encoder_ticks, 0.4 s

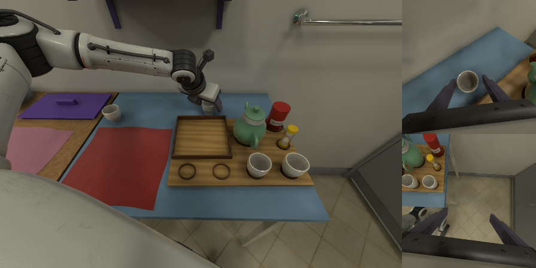R joints 126 77 -96 118 105 -99 26, 395 -338 959, 24 7 -97, 30 -95 0, 128. L joints 105 45 -112 103 65 -55 63, 610 202 817, 58 -7 -81, -11 -99 0, 80. Torso joints 219. Base. Camera 142 32 1187, 62 27 -74, 41 -91 0
3478,2922,956,3390,3241,927,2340,128,3240,2561,769,3221,2790,1419,2761,80,219,0,0,2048

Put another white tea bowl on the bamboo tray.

3478,2923,956,3390,3241,927,2340,128,3239,2561,769,3221,2789,1419,2762,49,219,0,0,2048
